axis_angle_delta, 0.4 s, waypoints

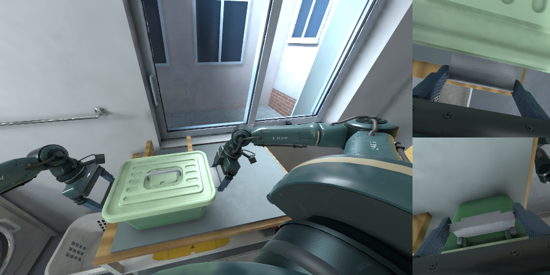R 369 -296 155, 14 32 -94, -91 42 0, 100. L 540 74 152, -15 -33 -93, -91 42 0, 100. Base. Camera 101 -51 608, 66 -47 -58, -58 -82 0

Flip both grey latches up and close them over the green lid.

right position: 0.0 0.0 3.0; rotation: -0.91 0.42 0.05 5.5; gripper: 9.5
left position: -0.1 0.0 3.2; rotation: 0.93 -0.36 0.01 5.5; gripper: 9.5
base: 0.0 0.0 0.0
